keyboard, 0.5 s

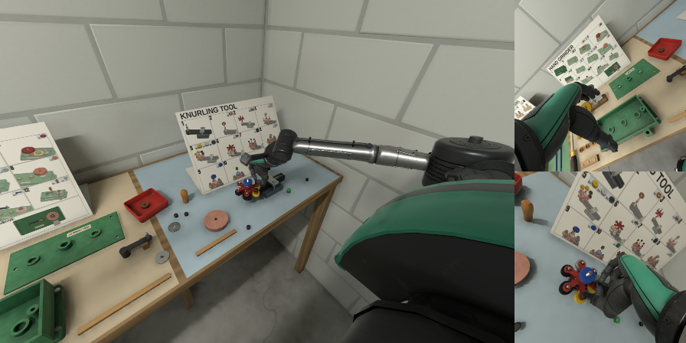R 19 439 514, 1 100 -1, -47 1 88, 2, tips 18 34 106, 19 56 108, 6 44 64, -10 42 57, -22 41 52. L -458 266 74, 0 100 0, 61 0 -79, 96, tips 15 12 123, 21 -106 124, 4 -106 125, -13 -107 122, -28 -104 102. Base. Head -38 34. Camera 1368, 3 61 79, 100 -4 0

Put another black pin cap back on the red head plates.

R> f5 x2
